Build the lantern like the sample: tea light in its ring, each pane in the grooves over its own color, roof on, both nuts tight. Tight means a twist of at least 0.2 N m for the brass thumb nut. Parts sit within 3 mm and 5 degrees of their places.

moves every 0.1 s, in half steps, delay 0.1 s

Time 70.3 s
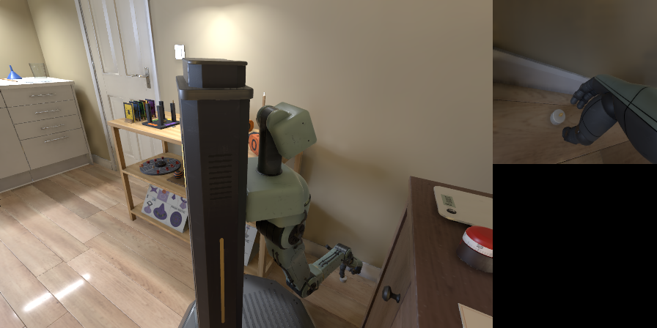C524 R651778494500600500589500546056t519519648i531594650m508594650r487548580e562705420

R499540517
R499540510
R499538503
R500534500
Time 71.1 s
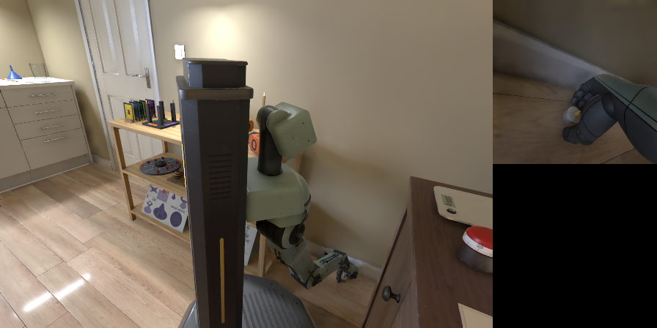C524 R651791497500600500589500546056t519519648i531594650m508594650r487548580e567701426

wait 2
Rt500503501i500496500m500496500
Rt500505501i500494500m500495500
Rt500505500m500495500
Rt500505500i500494500m500495500
Rt500505500i500494500m500495500
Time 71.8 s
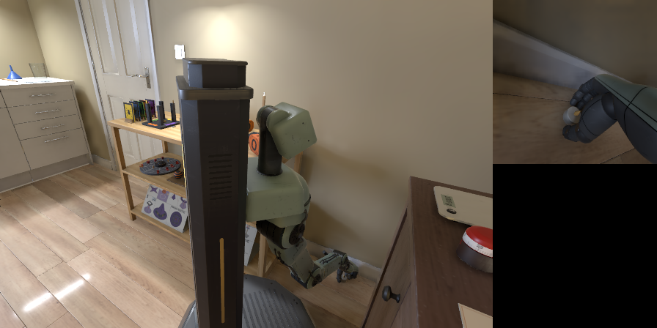C524 R651791497500600500589500546047t519523649i531589650m508589650r487548580e567701426

Rt500504500i500494500m500495500
Rt500505500i500494500m500495500
Rt500505500i500494500m500495500
Rt500505500i500494500m500495500
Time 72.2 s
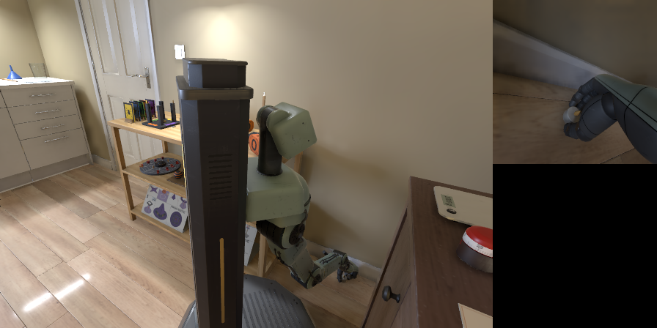C524 R651791497500600500589500546036t520528649i531581650m508583650r487548580e567701426

Rt500500499i500499500m500495500
Rt500503499i500497499m500499499
Rt501509498i499495498m500498498r500500499
Rt501516497i499492498m500496498r500500496
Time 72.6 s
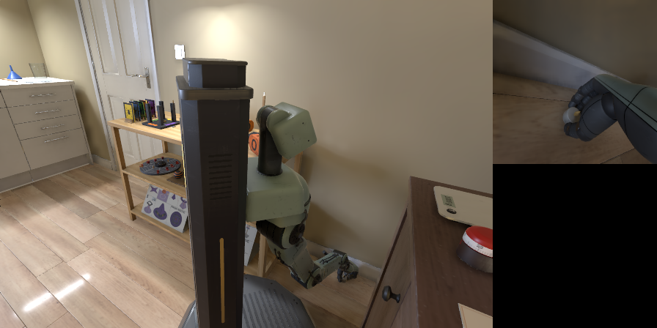C524 R651791497500600500589500546032t519528649i531579650m508579650r487548580e567701426

Rt502519496i499491498m500493498
Rr500500496
Rr500500497
Ri498490497r500500497
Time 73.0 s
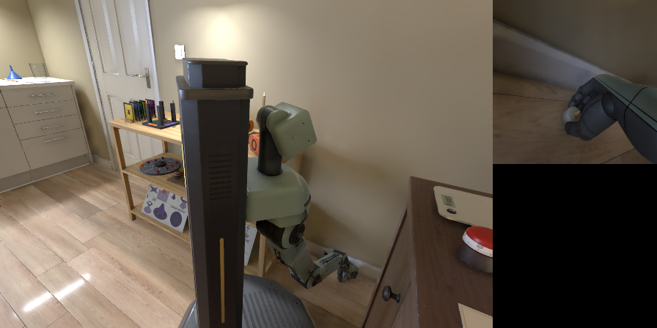C524 R651791497500600500589500546030t519531649i531579650m508579650r487548576e567701426

Rr500500497
Rr500501497
R500488500
R500468500r500501497
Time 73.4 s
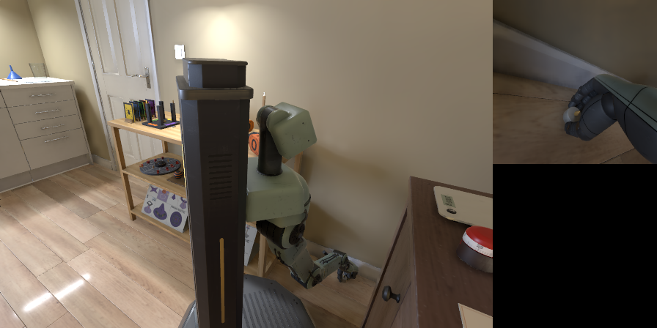C524 R651791497500600500589500546029t519530649i531579650m508579650r487549572e567701426

R500454500
R497448499
R494440497499498498500r499501498
R490432494502498496500
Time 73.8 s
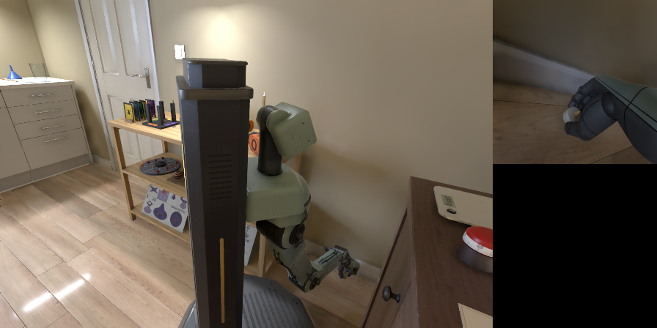C524 R651782497500600500589500546029t519530649i531579650m508579650r487550569e564703424

R482430490505498492500
R472428484506496490500
R464428482509494488500
R457422479510494485500
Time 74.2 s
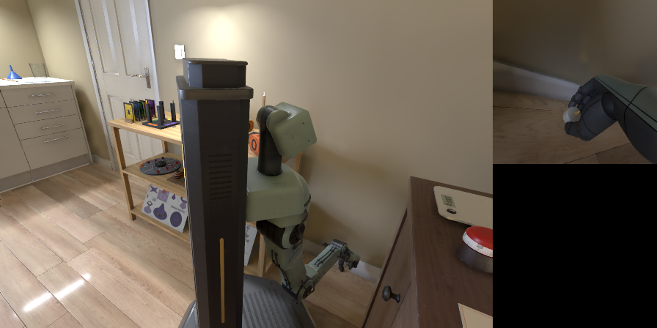C524 R647767495506600503587493548029t519530649i531579650m508579650r486551567e556708417

R454418474510494482500
R451414473510492482500
R450414474512492481500
R450414474512492481500
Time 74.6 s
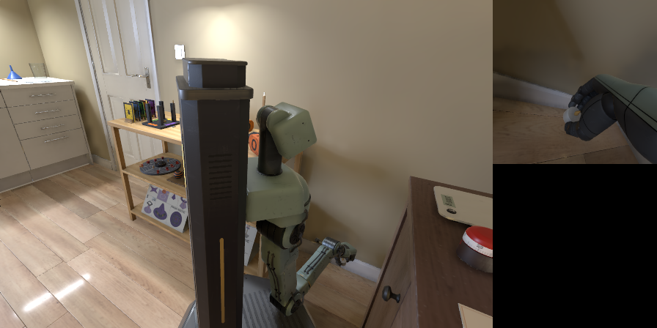C524 R638748490519597512583478551029t519530649i531578650m508579650r486551567e543713405

R449414472512492481500
R452416475510492482500
R458424476511492484500
R466440483509494488500
